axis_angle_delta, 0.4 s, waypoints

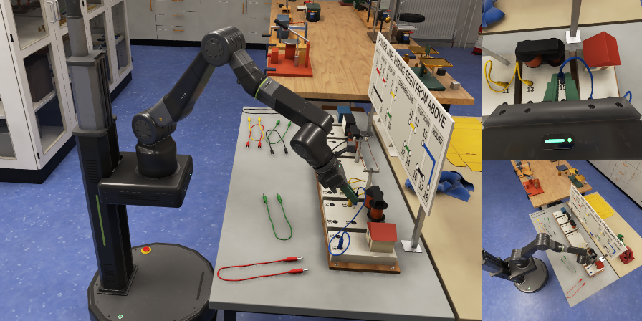R 716 -322 135, 65 1 -76, 2 -100 1, 11. Base. Camera 460 -1435 854, -6 87 -49, 100 7 2

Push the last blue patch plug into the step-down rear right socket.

position: 0.6 0.1 -3.7; rotation: 0.15 -0.92 -0.37 1.4; gripper: 0.0
